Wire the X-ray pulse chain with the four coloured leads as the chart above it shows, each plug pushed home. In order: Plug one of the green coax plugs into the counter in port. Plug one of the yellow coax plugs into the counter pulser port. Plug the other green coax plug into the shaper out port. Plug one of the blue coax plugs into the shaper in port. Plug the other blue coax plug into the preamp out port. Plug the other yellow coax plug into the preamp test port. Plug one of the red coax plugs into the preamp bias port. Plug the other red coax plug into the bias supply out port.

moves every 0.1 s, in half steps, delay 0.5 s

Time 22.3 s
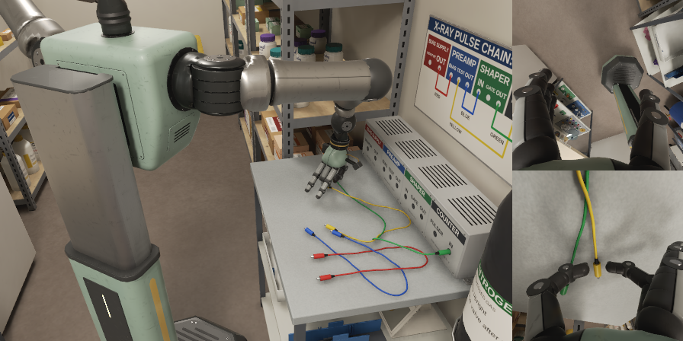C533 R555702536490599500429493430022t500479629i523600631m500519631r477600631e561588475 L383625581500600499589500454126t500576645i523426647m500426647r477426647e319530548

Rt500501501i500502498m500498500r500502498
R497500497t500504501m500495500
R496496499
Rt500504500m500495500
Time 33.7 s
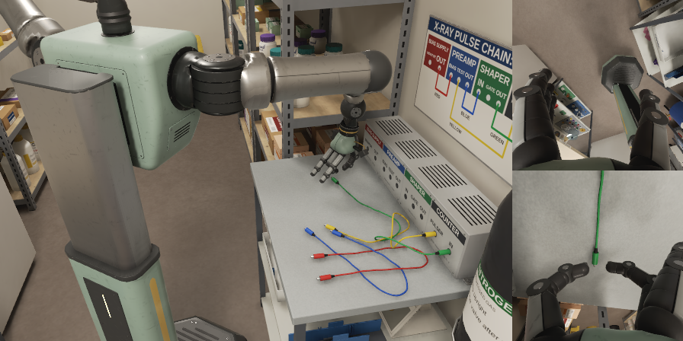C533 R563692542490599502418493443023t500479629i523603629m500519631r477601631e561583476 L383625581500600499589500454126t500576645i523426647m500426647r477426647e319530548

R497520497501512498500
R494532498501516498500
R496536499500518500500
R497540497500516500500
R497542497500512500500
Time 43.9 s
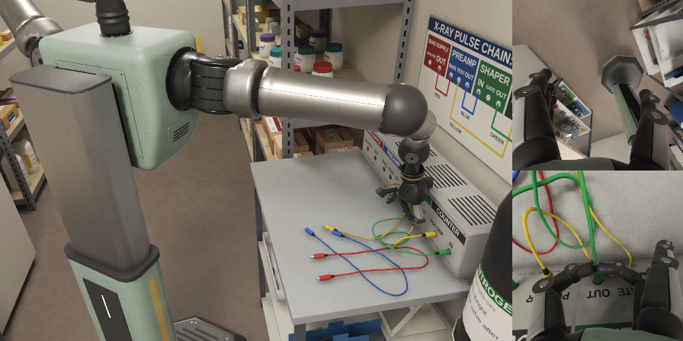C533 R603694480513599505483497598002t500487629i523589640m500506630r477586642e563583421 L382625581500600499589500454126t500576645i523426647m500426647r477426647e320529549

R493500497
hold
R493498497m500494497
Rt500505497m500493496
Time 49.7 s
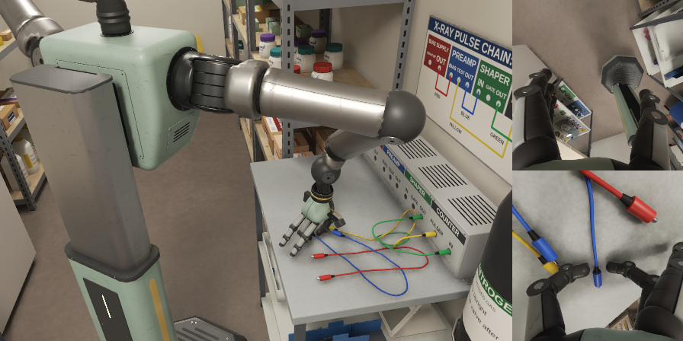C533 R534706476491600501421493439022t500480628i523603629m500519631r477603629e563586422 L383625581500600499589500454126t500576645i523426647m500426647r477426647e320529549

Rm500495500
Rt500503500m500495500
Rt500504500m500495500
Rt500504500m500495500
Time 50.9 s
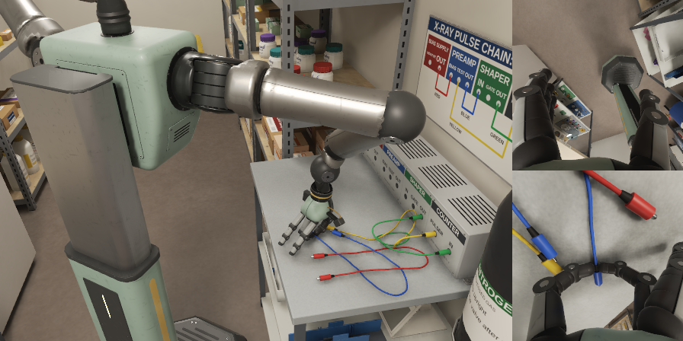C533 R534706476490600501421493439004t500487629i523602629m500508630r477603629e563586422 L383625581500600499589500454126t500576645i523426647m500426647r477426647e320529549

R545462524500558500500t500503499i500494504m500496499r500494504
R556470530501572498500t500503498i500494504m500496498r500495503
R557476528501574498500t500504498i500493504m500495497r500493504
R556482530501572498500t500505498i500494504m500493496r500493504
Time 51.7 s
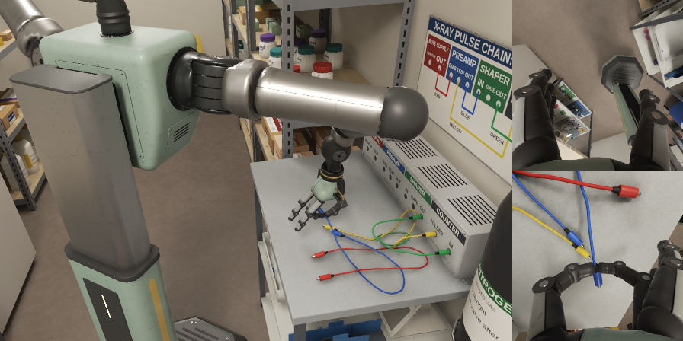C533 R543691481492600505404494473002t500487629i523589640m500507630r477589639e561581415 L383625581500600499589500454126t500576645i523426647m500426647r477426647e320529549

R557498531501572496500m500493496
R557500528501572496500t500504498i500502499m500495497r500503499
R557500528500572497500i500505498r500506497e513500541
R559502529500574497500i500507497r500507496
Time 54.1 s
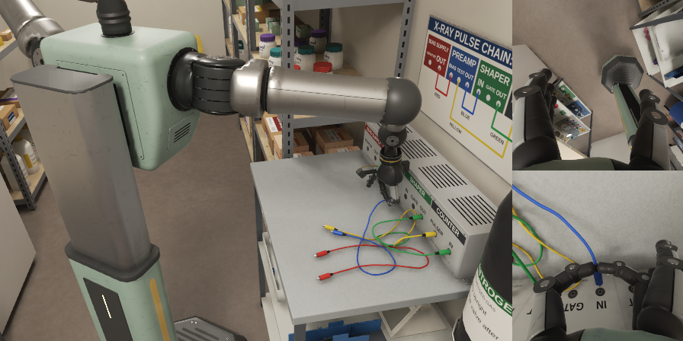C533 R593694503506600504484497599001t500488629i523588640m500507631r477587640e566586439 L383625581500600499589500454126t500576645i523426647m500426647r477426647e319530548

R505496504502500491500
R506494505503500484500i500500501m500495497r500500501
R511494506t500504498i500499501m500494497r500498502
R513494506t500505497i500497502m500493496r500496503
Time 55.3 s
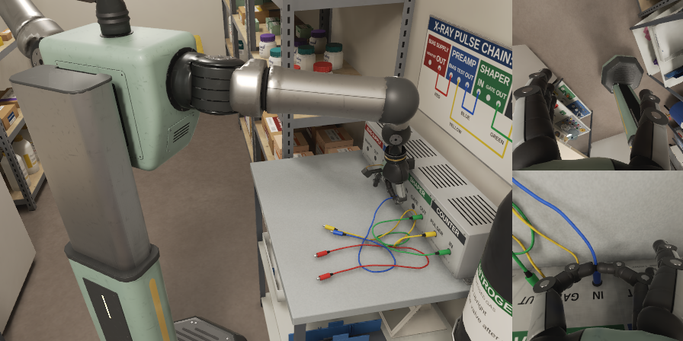C533 R598694505513599505483497598002t500487630i523583642m500506630r477582643e566586440 L382625581500600499589500454126t500576645i523426647m500426647r477426647e320530548

R494498498
R491498498
R491498498t500505497m500494497
Rt500506496m500493496
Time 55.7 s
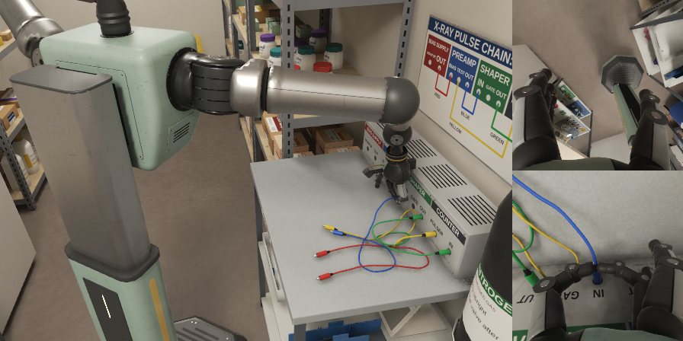C533 R599694505513599506483497598002t500487630i523579644m500507631r477578645e566586440 L382625581500600499589500454126t500576645i523426647m500426647r477426647e320530548

Rm500492495
R494498498t500506496m500491495
hold
Rt500502498i500506497m500496497r500506497
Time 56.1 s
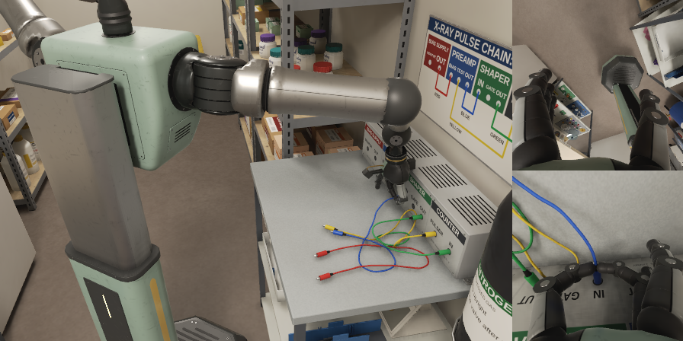C533 R599694504513599506483496599001t500488630i523578645m500506631r477578645e566586440 L383625581500600499589500454126t500576645i523426647m500426647r477426647e320530548

Rt500496500i500517491m500506499r500514492
Rt500491501i500520488m500512500r500518489
R497498497t500490501i500516489m500513500r500517489
Rt500493500i500511491r500514490
Rt500497499m500504500
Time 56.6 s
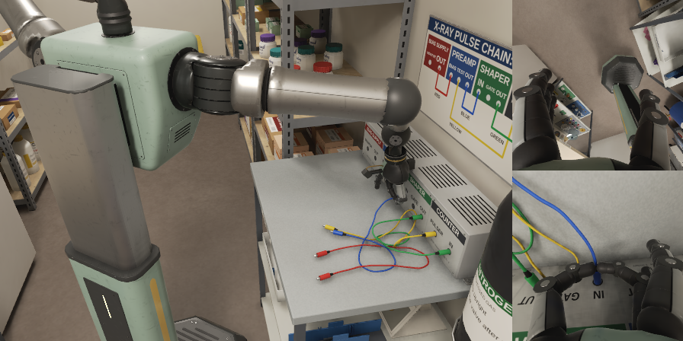C533 R598694504513599506483496599000t500488629i523578645m500506631r477578645e566586439 L383625581500600499589500454126t500576645i523426647m500426647r477426647e319530548

hold
Rr500501499
hold
hold
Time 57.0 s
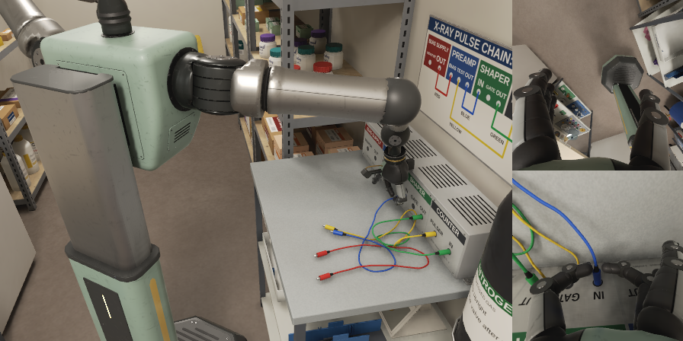C533 R598694504513599506483496599015t500482630i523596635m500515630r477595635e566586439 L383625581500600499589500454126t500576645i523426647m500426647r477426647e319530548

hold
R496496499
R490482497
R478464495
R460450489500490500500
R445448482502476501500
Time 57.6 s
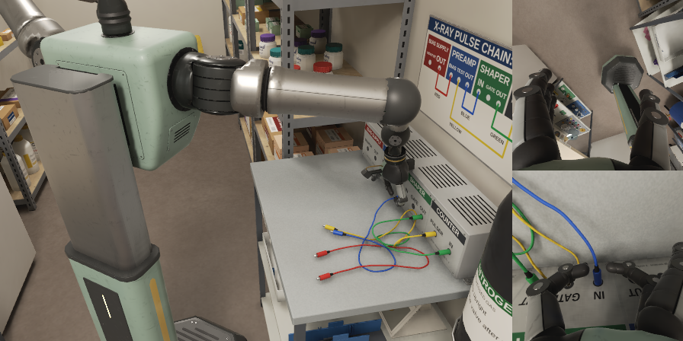C533 R598694504513599506483496599022t500479629i523602629m500519630r477603629e566586439 L383625581500600499589500454126t500576645i523426647m500426647r477426647e319530548

R445464473500454503500
R451486468502432504500
R457496468503424505500
R459498464502420507500
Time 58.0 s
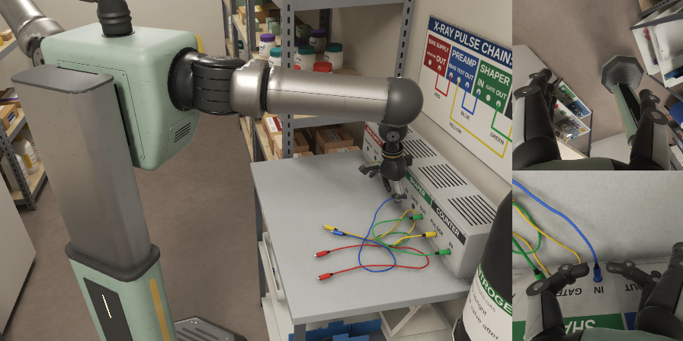C533 R595689504513599506482496598022t500479629i523602629m500519630r477603629e566585437 L383625581500600499589500454126t500576645i523426647m500426647r477426647e319530548

R458496466501420506500
R458498466501420506500
R458498466501422506500
R459498464499422504500
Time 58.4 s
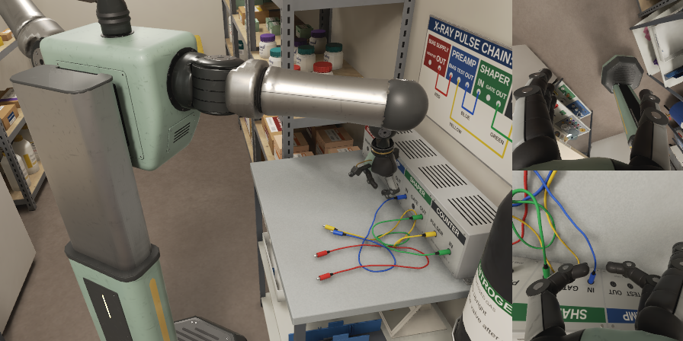C533 R582683497507599512440494580022t500479629i523602629m500519630r477603629e563581423 L383625581500600499589500454126t500576645i523426647m500426647r477426647e319530548

R459502464498420506500
R458506466498420506500
R458514466496420505500
R459522464496420502500
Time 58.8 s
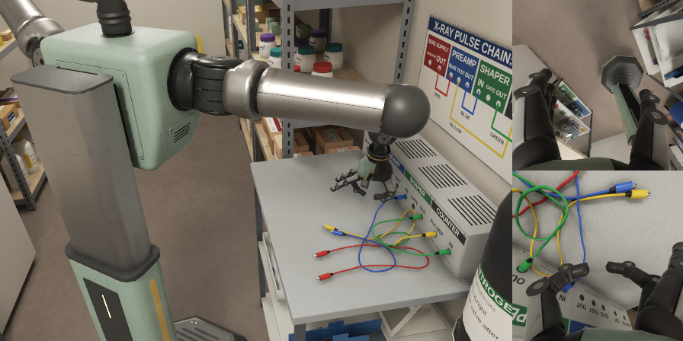C533 R574683491496599513408491539022t500479629i523602629m500519630r477603629e562581417 L383625581500600499589500454126t500576645i523426647m500426647r477426647e320530548

R460526467496422502500
R461526469497424503500
R469520472497440503500e507504516
R479514481497458500500e509500518
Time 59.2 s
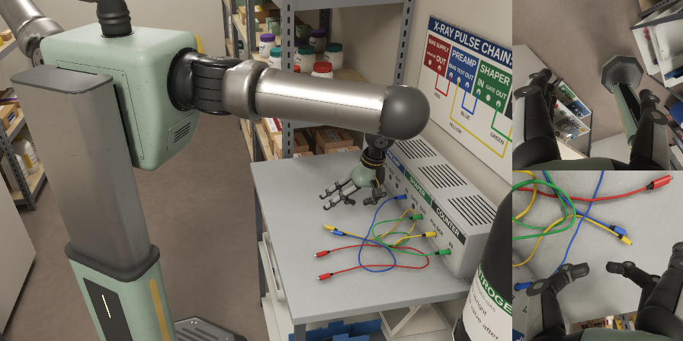C533 R565684484486599507403488480022t500479629i523602629m500519630r477603629e561580414 L383625581500600499589500454126t500576645i523426647m500426647r477426647e320530548

R489506491498476499500
hold
R497498497
hold
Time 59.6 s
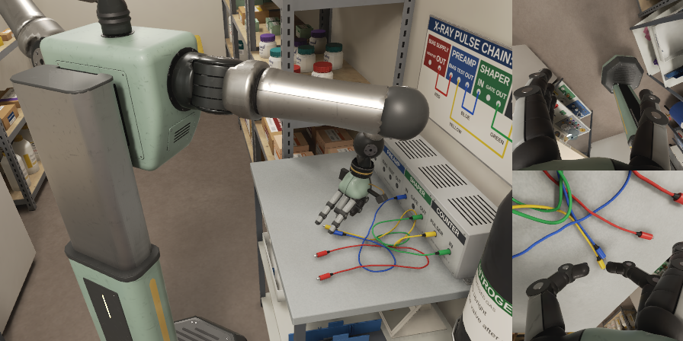C533 R556690476484599494432485428022t500479629i523602629m500519630r477603629e562582417 L383625581500600499589500454126t500576645i523426647m500426647r477426647e320529549

R497500500
R487510510500498500500
R475518521500494500500
R465526531499490502500
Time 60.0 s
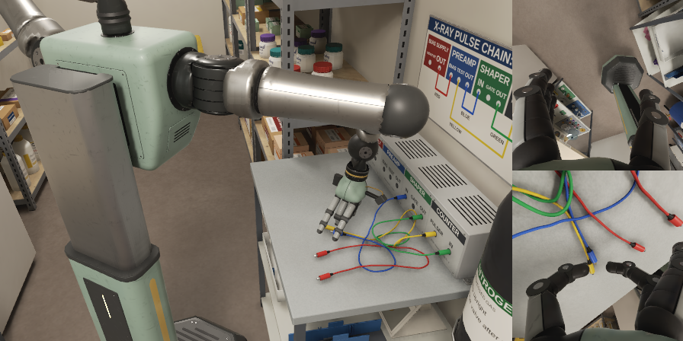C533 R555691475485599492440485421022t500479629i523602629m500519630r477603629e562582419 L383625581500600499589500454126t500576645i523426647m500426647r477426647e320530549

R458532536500488500500
R464538532500490500500
R471540523500492500500
R484536510
R496526502
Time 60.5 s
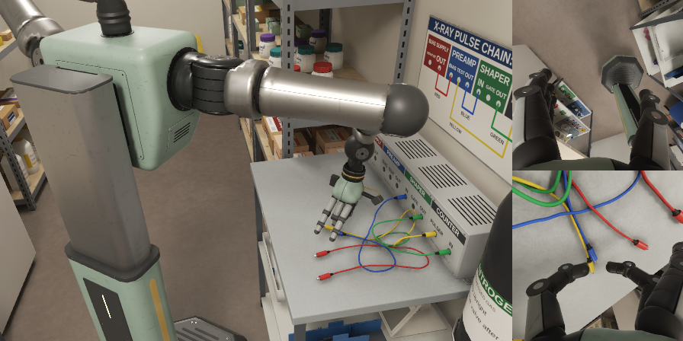C533 R552694478485599491443484420022t500479629i523602629m500519630r477603629e564584425 L383625581500600499589500454126t500576645i523426647m500426647r477426647e320530549

R498514499
hold
hold
Rt500499501
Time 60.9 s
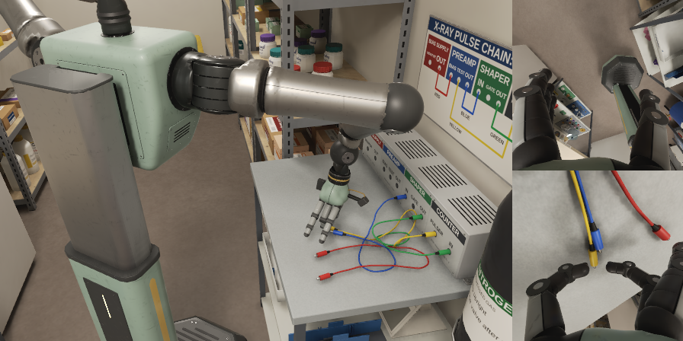C533 R545702484486598489448484416022t500479629i523602629m500519630r477603629e565587433 L383625581500600499589500454126t500576645i523426647m500426647r477426647e320530548

Rt500501501m500499500
Rt500504501m500495500
hold
Rt500504500m500495500
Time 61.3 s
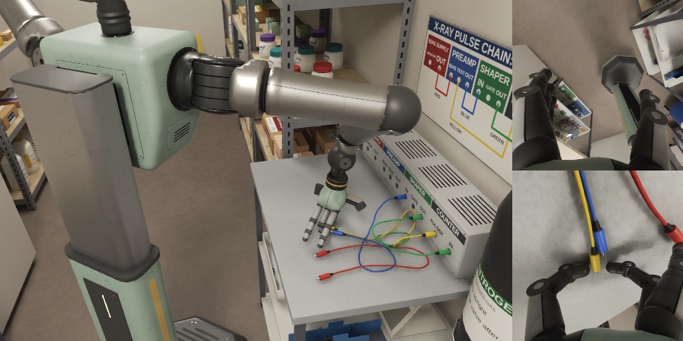C533 R545706485486599490449484416022t500480628i523602629m500519630r477603629e565589435 L383625581500600499589500454126t500576645i523426647m500426647r477426647e320530548

Rt500503500m500495500
Rt500503500m500495500
Rt500503500m500495500
Rt500499500m500499500
Rt500500499i500498502m500497498r500498502
Rt500502498i500495505m500495496r500494505
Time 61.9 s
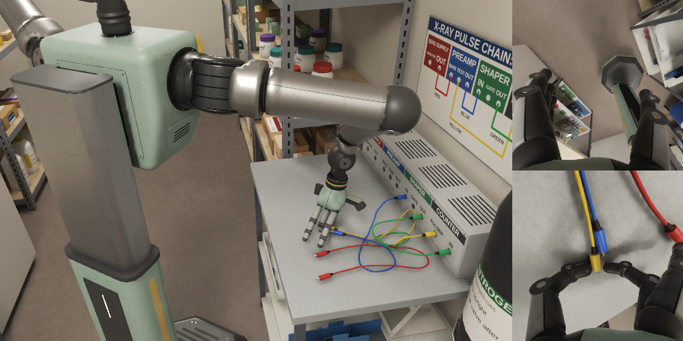C533 R545706485486599490449484416014t500483629i523602629m500515630r477603629e565589435 L383625581500600499589500454126t500576645i523426647m500426647r477426647e320530548

Ri500494505
Rt500504499i500494505m500494498r500494505
R500498500i500494505r500494505
R505496507i500493505m500495499r500494505
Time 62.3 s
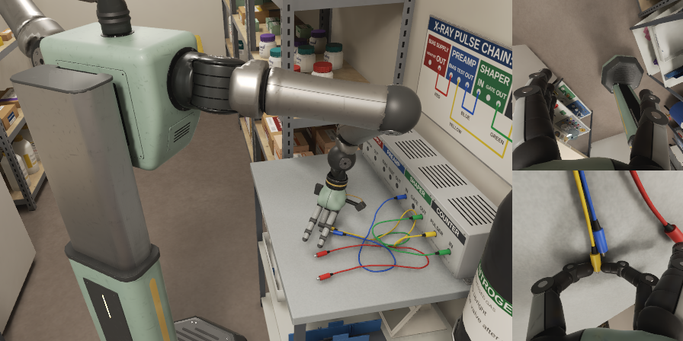C533 R545706485486598490449484416009t500485629i523602629m500512631r477603629e565589435 L383625581500600499589500454126t500576645i523426647m500426647r477426647e320530548

R510494516502502501500t500504498m500495498r500493505
R516496521502508501500i500494504m500494497
R519498521500514500500i500494504
R519498521500516500500t500504498i500494504r500497502
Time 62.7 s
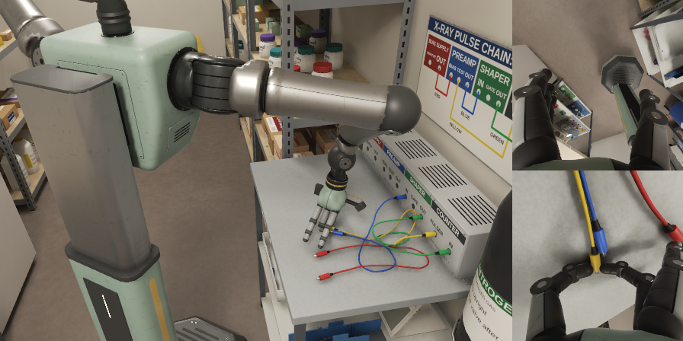C533 R545706485486598490449484416008t500485628i523597634m500510629r477597634e565589435 L383625581500600499589500454126t500576645i523426647m500426647r477426647e320530548

R519498521500516500500
R518498519500518500500i500499501
R519498518501516498500
R517500517501514498500i500502499
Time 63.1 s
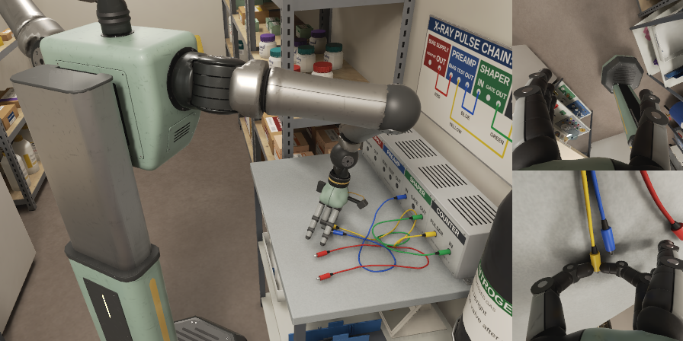C533 R548705488485598491445484418007t500485629i523589640m500510630r477589640e565589437 L383625581500600499589500454126t500576645i523426647m500426647r477426647e320530548

R513500513500512500500i500503498
R507498508500508500500
hold
R500498500
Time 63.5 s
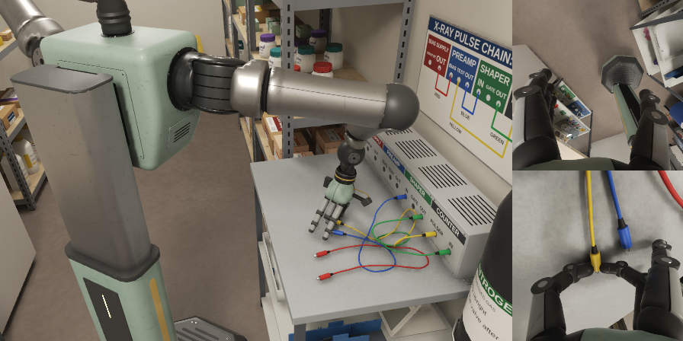C533 R551705492484598492436484425007t500486629i523585643m500510630r477587641e565589439 L383625581500600499589500454126t500576645i523426647m500426647r477426647e319530548

hold
Rt500503499i500502499m500495498
Rt500501499i500501500m500498499
Rt500499500m500501500
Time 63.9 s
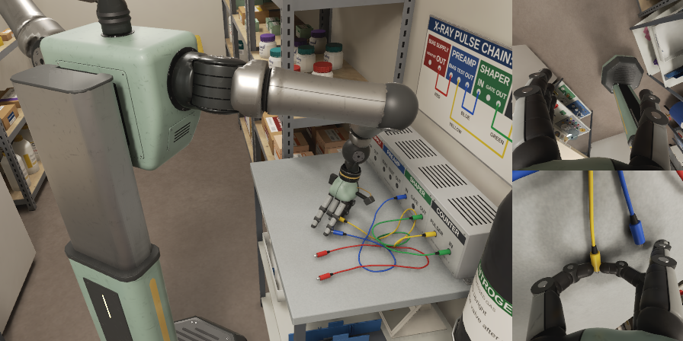C533 R554705495483598494430484430007t500486629i523587642m500510630r477587641e565590441 L383625581500600499589500454126t500576645i523426647m500426647r477426647e319530548

hold
Rt500499500m500501500
Rt500498500m500501500
Rt500496500i500502499m500504500r500501499
Rt500494500i500507495m500507500r500506496
Rt500496500i500506496r500509494
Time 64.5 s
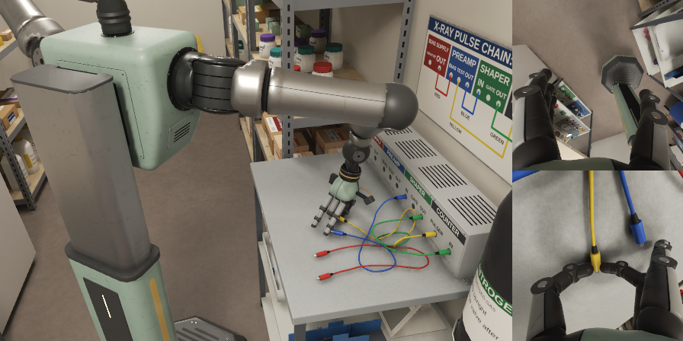C533 R555705496484598494430484430009t500485629i523586642m500511631r477587641e565590441 L383625581500600499589500454126t500576645i523426647m500426647r477426647e319530548

Ri500510493r500509493
Ri500508494r500506495
Ri500506495r500504497
Ri500504496
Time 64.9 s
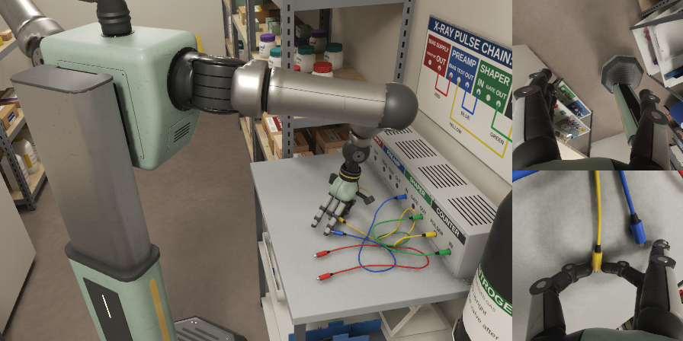C533 R554705496484598494430484430013t500482629i523586642m500513631r477587641e565590441 L383625581500600499589500454126t500576645i523426647m500426647r477426647e319530548

Ri500504497r500505496
R498496499i500504497r500504496
R498482499r500504496
R500468497500498500500i500504497
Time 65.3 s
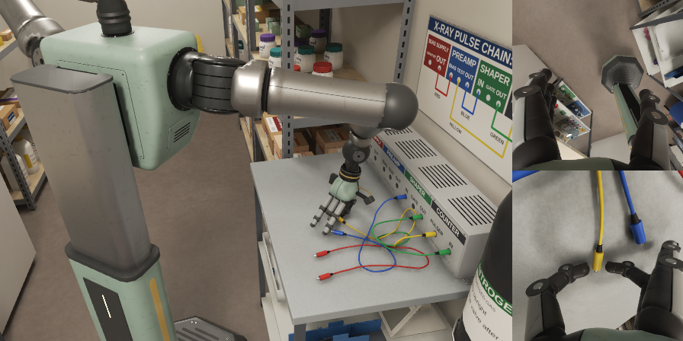C533 R555705496484598494430484430021t500479629i523596635m500518631r477594637e565590441 L383625581500600499589500454126t500576645i523426647m500426647r477426647e319530548

R500460487501492498500i500504496r500506495
R500462474503486497500
R500470464503480497500i500504496
R500482459503476497500i500503498
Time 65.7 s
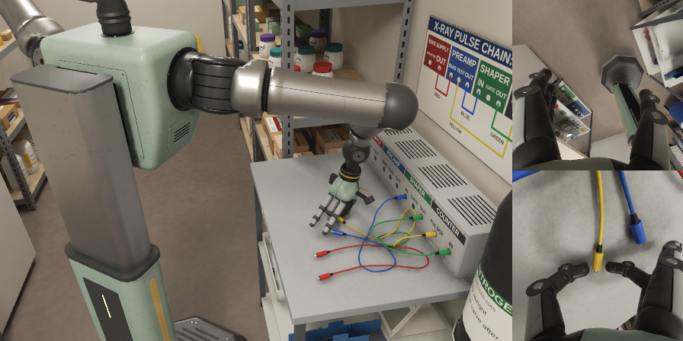C533 R554705495484598494430484430022t500479629i523598634m500519631r477597634e566589440 L383625581500600499589500454126t500576645i523426647m500426647r477426647e319530548

R500486456504476498500
R501486457504476498500i500504496
R502486456505474497500i500502498
R501486457505474497500
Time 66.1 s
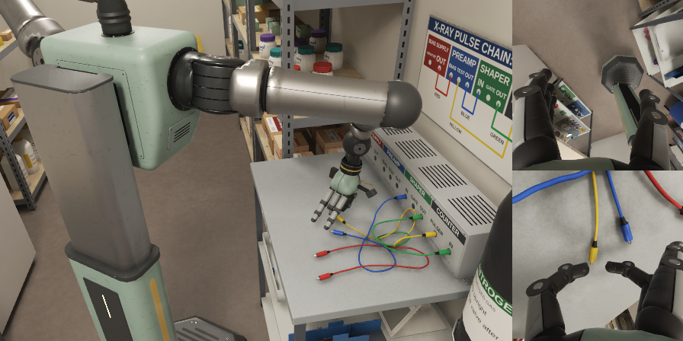C533 R555697493485599494434486426022t500479629i523599632m500519631r477600632e565586435 L383625581500600499589500454126t500576645i523426647m500426647r477426647e319530548

R499488466504480498500
R502492476501486498500
R500496487500492500500
R499498494
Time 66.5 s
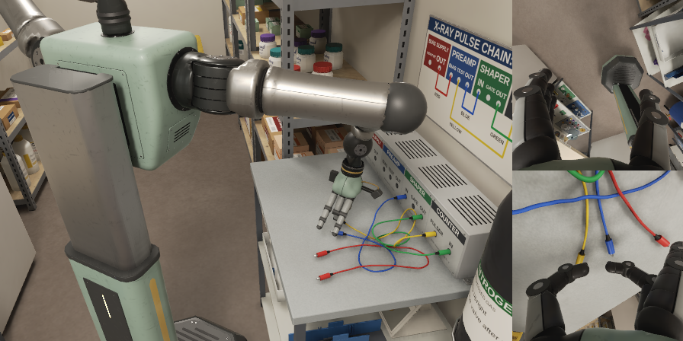C533 R555694484488599495448489415022t500479629i523601630m500519631r477602629e564584426 L383625581500600499589500454126t500576645i523426647m500426647r477426647e320530548

hold
hold
hold
R501518496501498498500
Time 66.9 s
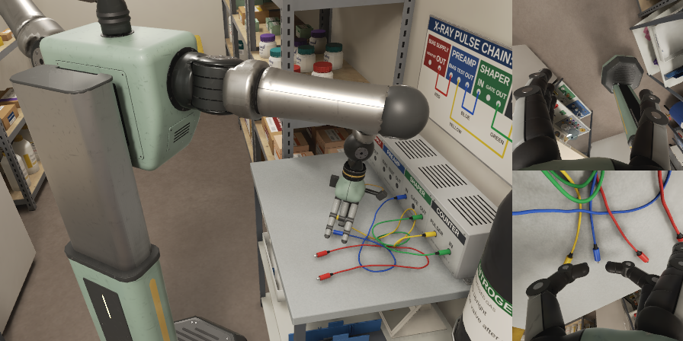C533 R556692477491599496462493408022t500479629i523603629m500519631r477602629e562582417 L383625581500600499589500454126t500576645i523426647m500426647r477426647e320530548

R504538498501496498500
R504552498
R506556499501498498500
R501546498
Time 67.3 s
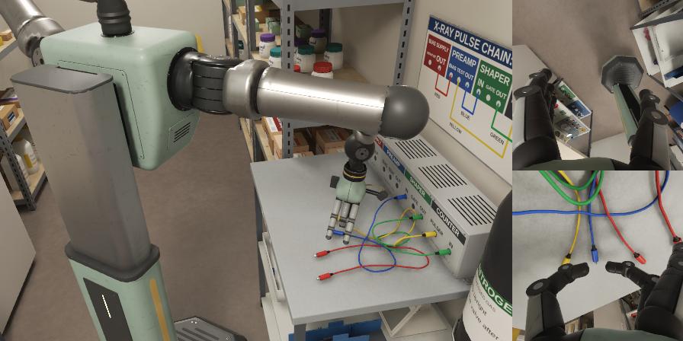C533 R556692476491599496463492407022t500479629i523603629m500519631r477602629e561582417 L383625581500600499589500454126t500576645i523426647m500426647r477426647e320530549

R500528497e505506519
R498512499
hold
hold
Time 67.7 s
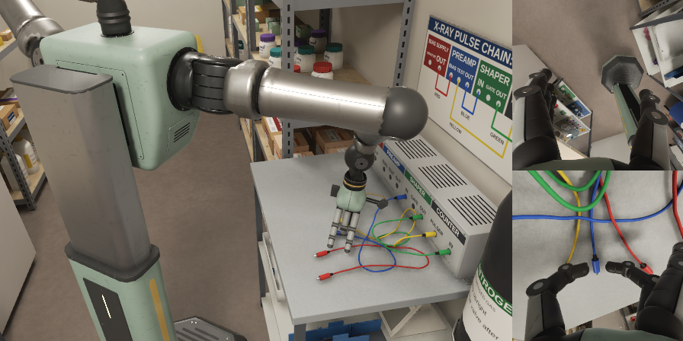C533 R557702476491600496465493407022t500479629i523603629m500519631r477602629e563585421 L383625581500600499589500454126t500576645i523426647m500426647r477426647e320530549

hold
R496498499t500501501m500498500
R493496499t500504501m500495500
Rm500495500
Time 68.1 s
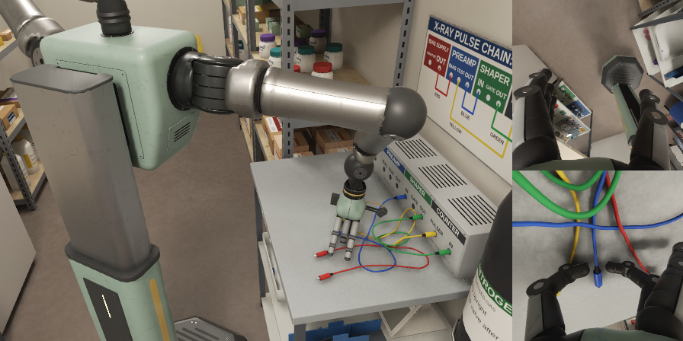C533 R557706476492600496465494406021t500480628i523603629m500519631r477602629e563585423 L383625581500600499589500454126t500576645i523426647m500426647r477426647e320529549

Rt500504500m500495499
Rt500504500m500494500
Rm500495500
Rt500504500m500495500
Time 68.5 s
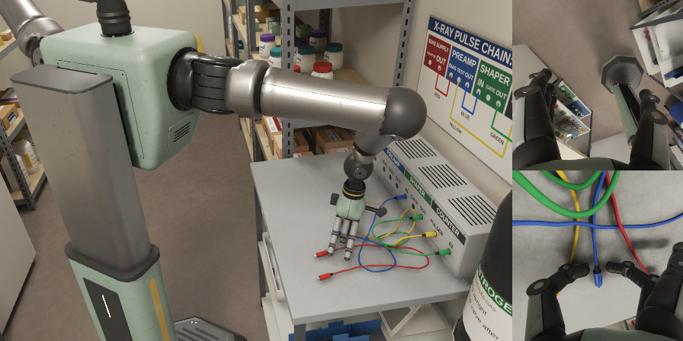C533 R557706476492600496465494406020t500480629i523603629m500518631r477602629e563585423 L383625581500600499589500454126t500576645i523426647m500426647r477426647e320529549

Rt500504500m500495500
Rt500504500m500495500
Rt500500499m500499499
Rt500503498i500498502m500495497r500499501
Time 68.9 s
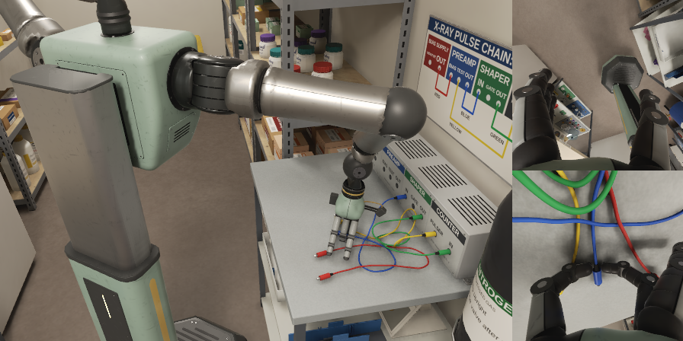C533 R556706476492600496465494406010t500484629i523603629m500511631r477602629e563585423 L383625581500600499589500454126t500576645i523426647m500426647r477426647e320529549

R498496499t500505497i500494505m500492495r500496504
R498484499m500491495r500492507
R500468500t500505497i500494505
R500448503500506500500i500494505r500493505
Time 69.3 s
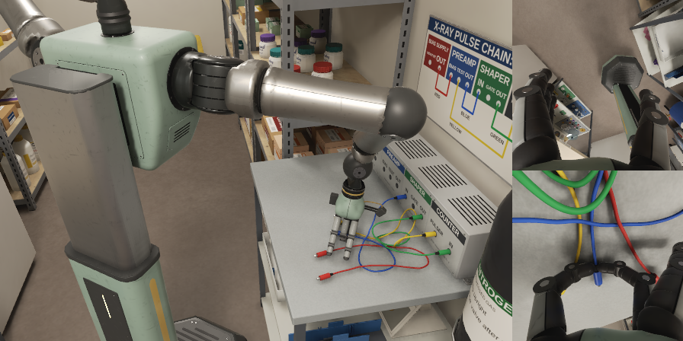C533 R556706476492600496465494406003t500487630i523603629m500508632r477602629e563585423 L383625581500600499589500454126t500576645i523426647m500426647r477426647e320529549

R504436508502518501500i500494505r500493505
R512448520502544501500t500504498i500493505m500494497
R518468535500568500500i500497502m500495497r500495503
R520478542500576500500i500500499r500498501
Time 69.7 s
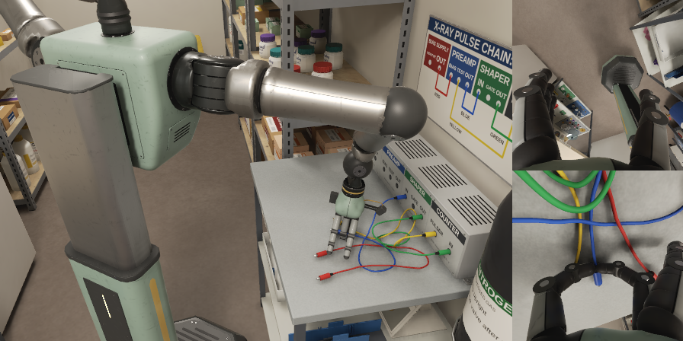C533 R557702476492600496465493407001t500487629i523597634m500506630r477596635e563584421 L383625581500600499589500454126t500576645i523426647m500426647r477426647e320529549

R522478543502578501500i500501499
R523482539500578500500i500499500
R520486539501578498500i500497502r500499500
R520490539501578498500
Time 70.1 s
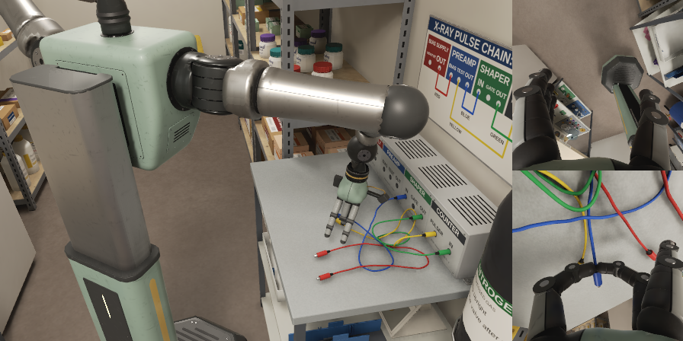C533 R558693480491600499444494417001t500488629i523591639m500506630r477590639e562582418 L383625581500600499589500454126t500576645i523426647m500426647r477426647e320529549

R521494540501580498500
R523498542501580498500e509500530
R523498542501578498500e508500535
R523498542501578498500i500501499r500501499e508500535
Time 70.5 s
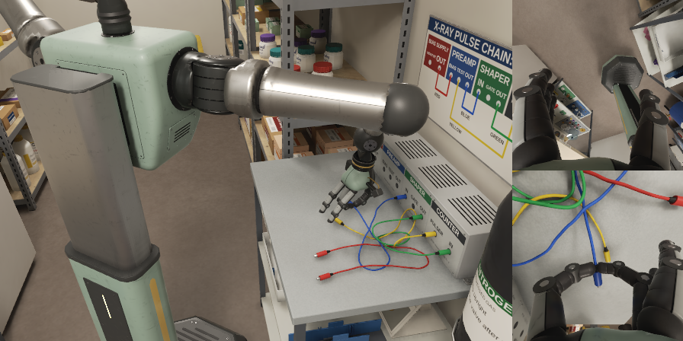C533 R563689489492600505408494462001t500488629i523590639m500506630r477589640e563582421 L383625581500600499589500454126t500576645i523426647m500426647r477426647e320529549

R521500540501580498500e507506539
R523498542501580496500
R523500539500578497500
R523500539500578497500
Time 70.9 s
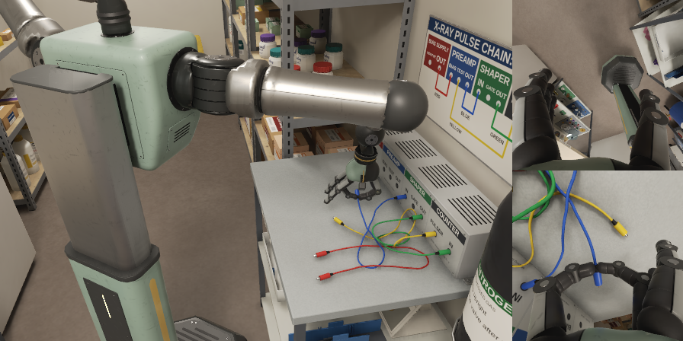C533 R569688498497600509402495521001t500488629i523588640m500506630r477587640e564582425 L383625581500600499589500454126t500576645i523426647m500426647r477426647e320530548

R525502539500576497500
R532514534501564498500
R540526527500548500500
R537530517500526500500
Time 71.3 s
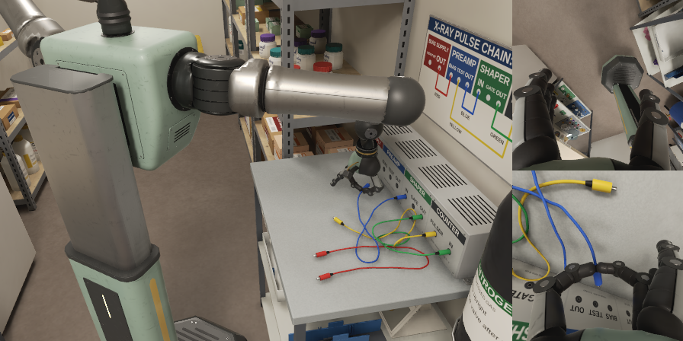C533 R574688508504599510431496572001t500488629i523589639m500506630r477588639e565583433 L383625581500600499589500454126t500576645i523426647m500426647r477426647e320530548

R529528508i500499501
R518518499r500499501
R508506499t500503499i500498501m500496498
hold
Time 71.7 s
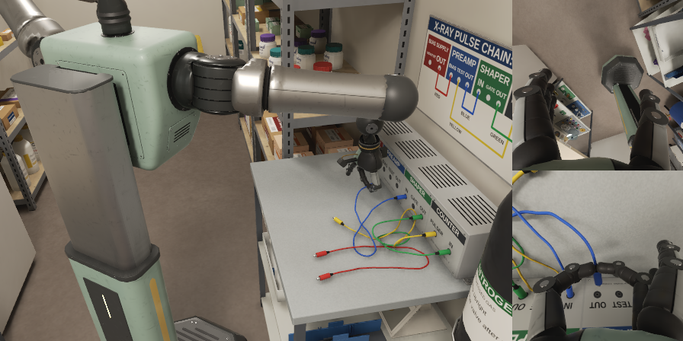C533 R582692516509599506480496598001t500488629i523589639m500506630r477588639e566587447 L383625581500600499589500454126t500576645i523426647m500426647r477426647e319530548

R498498499
Ri500501500
hold
R501496498
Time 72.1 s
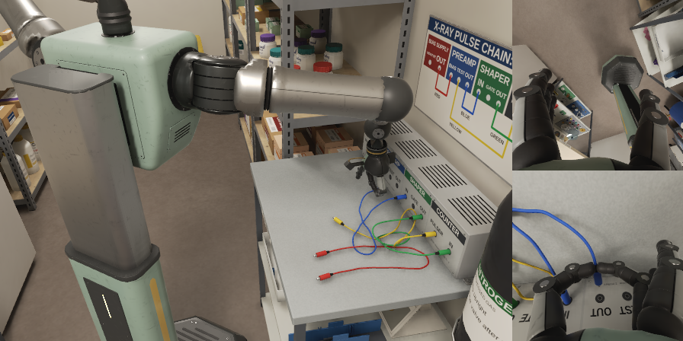C533 R587696517509599505483496599001t500488629i523588640m500506631r477588639e566589450 L383625581500600499589500454126t500576645i523426647m500426647r477426647e319530548

R517484501499502504500
R532474502498502509500i500501499r500501500e499486520
R527484504
R517500501
